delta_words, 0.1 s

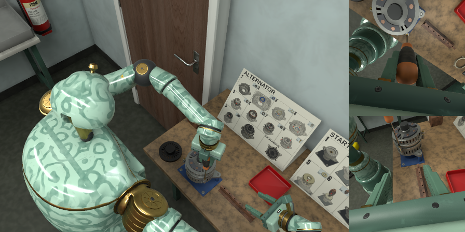R 259 1061 412, -58 48 66, 75 1 66, 60. L 92 1007 552, 0 100 -1, 89 0 -45, 29. Base. Camera 1283, -2 80 60, 100 3 0

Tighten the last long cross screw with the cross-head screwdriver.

R right 0 L down 3 away 1 cw 29 close 29
